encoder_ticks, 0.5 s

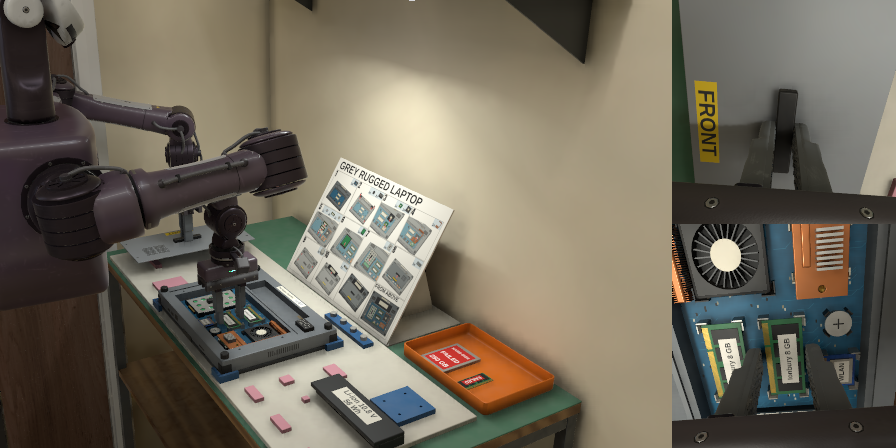R joints 99 1 -112 98 -67 5 91, 385 57 829, 1 0 -100, -100 -8 -1, 34. L joints 109 79 -123 94 -75 3 -71, 424 475 842, 0 0 -100, 7 -100 0, 13. Torso joints 683. Base. Camera -70 -1274 1564, 43 83 -36, 89 -46 1
3169,2062,776,3158,1284,2105,3088,34,3288,2943,651,3115,1191,2077,1237,13,683,0,0,2048

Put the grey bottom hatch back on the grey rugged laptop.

3209,2086,802,3172,1259,2146,3040,23,3310,2945,685,3164,1137,2074,1332,0,683,0,0,2048
